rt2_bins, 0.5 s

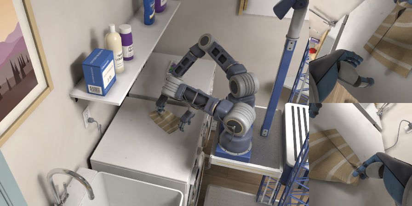R 663 -240 47, -4 -6 -100, 49 87 -7, 0, tips 6 53 98, 16 28 99, 3 59 106, -11 41 102. L 496 -153 40, -3 -5 -100, -60 -80 6, 53, tips 12 -7 105, 18 -72 105, 3 -72 105, -11 -73 102. Camera 259 1223 1377, 23 -73 -64, -96 -29 -1

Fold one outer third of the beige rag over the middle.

0 117 110 112 137 121 107 255 128 126 129 128 128 128 128 128 128 128 129 129 127 124 126 138 122 108 88 128 128 128 128 128 128 128 128 128 128 128 128
